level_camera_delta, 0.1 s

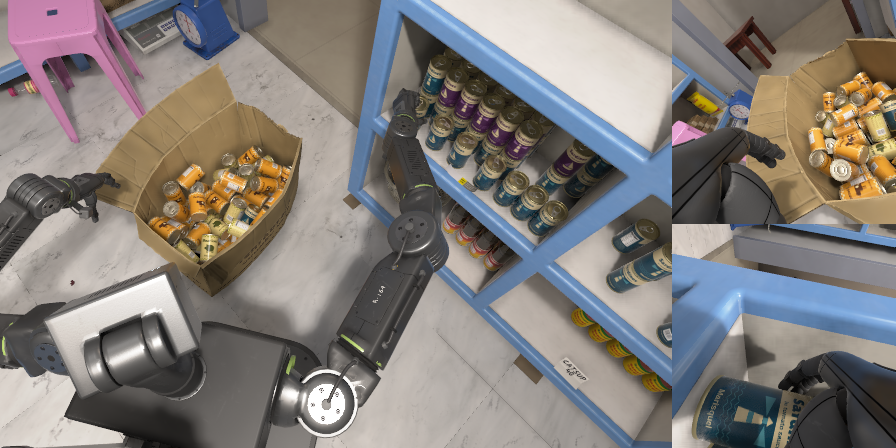R 270 807 758, 72 50 48, -46 -17 87, 63, tips 12 1 105, 20 77 105, 5 77 106, -8 33 54, -18 33 49. L -502 899 500, 0 100 0, -22 0 -98, 81, tips 13 11 103, 20 -89 104, 5 -89 105, -8 -33 56, -18 -32 51. Base. Camera 1364, 6 89 45, 100 -7 0

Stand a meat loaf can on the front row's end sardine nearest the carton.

R500499500500500500499t501501500i500501500m500500500r500501501l500500501 L500500500500500500500t500500500i500500500m500500500r500500500l500500500 B500500500
